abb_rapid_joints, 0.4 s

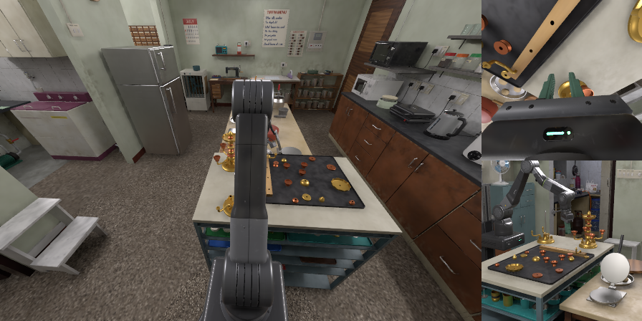R joints -2 44 69 6 63 -51, 652 -26 132, 7 9 -99, -77 64 0, 28. Torso joints 505. Base. Camera -81 7 679, 79 6 -61, 7 -100 0
MoveAbsJ [-1.8,44.2,69.0,5.8,62.6,-51.1], vmax, fine, tool0;
g_MoveTo 27.6;
Set_torso [504.8];
Set_base [0.0,0.0,0.0];

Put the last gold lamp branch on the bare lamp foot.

MoveAbsJ [3.8,56.9,48.0,7.1,73.8,-78.7], vmax, fine, tool0;
Set_base [0.2,-0.1,0.0];
